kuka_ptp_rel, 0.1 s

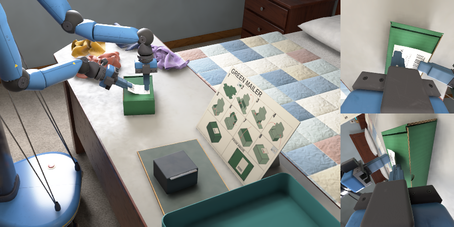R joints -46 0 83 -56 -50 162, 517 30 96, 86 -2 -50, -50 1 -86, 0. L joints -18 32 57 8 -87 -73, 595 15 96, 0 -14 -99, -100 2 0, 0. Torso joints 690. Base. Camera 512 -1536 1022, 10 82 -57, 99 -12 1

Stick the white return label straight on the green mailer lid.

R: PTP_REL {A1 0.09, A2 0.06, A3 -0.08, A4 0.02, A5 0.08, A6 -0.03}
R: GRIP(16.2)
L: PTP_REL {A1 -0.01, A2 0.25, A3 -1.19, A4 0.02, A5 0.88, A6 -0.11}
L: GRIP(0.7)
